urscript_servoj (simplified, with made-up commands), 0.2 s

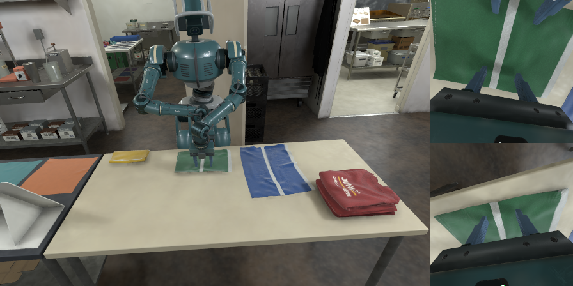R joints 64 11 -91 92 55 -84 83, 420 22 823, 16 0 -99, 1 100 0, 60. L joints 71 -1 -86 41 80 -85 -139, 535 18 825, -17 0 -99, 2 100 0, 60. Torso joints 423. Base. Camera 1466 78 1524, -85 0 -53, 3 100 -5
right: servoj([1.1180, 0.1980, -1.5867, 1.6047, 0.9630, -1.4636, 1.4541])
right: rq_move(115)
left: servoj([1.2323, -0.0204, -1.4995, 0.7095, 1.4046, -1.4905, -2.4342])
left: rq_move(115)
set_torso([0.423])
set_base([0.000, 0.000, 0.0000])

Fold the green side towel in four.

right: servoj([1.1090, 0.1969, -1.5910, 1.5964, 0.9532, -1.4530, 1.4533])
left: servoj([1.2247, -0.0205, -1.5012, 0.7047, 1.3990, -1.4819, -2.4374])
set_base([0.000, 0.000, -0.0001])
